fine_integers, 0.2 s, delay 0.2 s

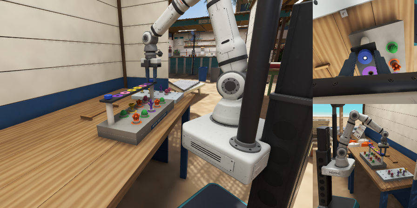R 492 115 168, 0 0 -100, -94 -34 0, 38. Base. Camera -263 633 314, 77 -56 -31, -59 -80 -2
49158,11452,16810,-25659,18077,26,3789,0,0,0

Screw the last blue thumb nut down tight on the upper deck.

49144,11466,16786,-26716,16478,29,1789,-26,1,4
